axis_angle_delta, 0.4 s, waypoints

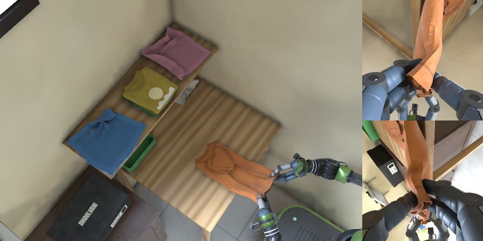R 374 -58 886, 61 66 -44, -58 0 -82, 0, tips 0 -7 146, 12 5 147, -12 5 148. L 373 61 887, 58 -70 -41, 58 0 82, 0, tips 0 7 146, 12 -5 147, -12 -5 148. Base. Camera 368 557 2493, 29 -34 -90, -81 -58 -4

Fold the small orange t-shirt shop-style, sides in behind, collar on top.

right position: -0.2 0.0 0.2; rotation: 0.22 0.97 0.00 0.4; thumb: 0.0 3.3 -2.2; index: 0.0 -2.5 -1.5; middle: 0.0 -2.7 -1.6
left position: -0.1 0.0 0.2; rotation: -0.29 0.96 0.00 0.5; thumb: 0.0 -3.3 -2.2; index: 0.0 2.5 -1.5; middle: 0.0 2.8 -1.7
base: 0.0 0.0 0.0
